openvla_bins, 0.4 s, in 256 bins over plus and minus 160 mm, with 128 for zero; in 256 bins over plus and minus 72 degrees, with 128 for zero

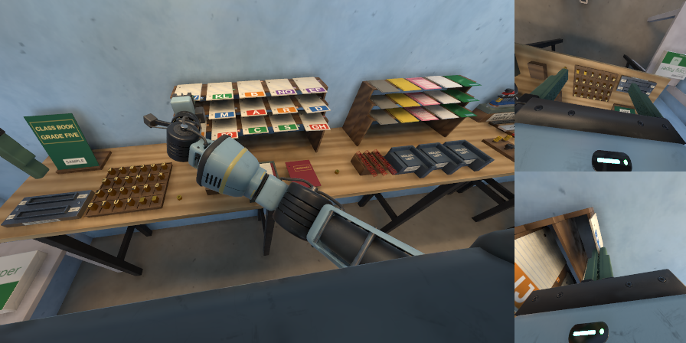R -207 -223 536, -16 -74 65, -1 -66 -75, 1. L -407 3 264, 0 65 76, -99 11 -10, 110. Base. Head -8 49. Camera 1373, 0 -65 -76

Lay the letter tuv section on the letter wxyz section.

141 147 103 128 128 128 0 128 128 128 128 128 128 255 128 128 128 128 128
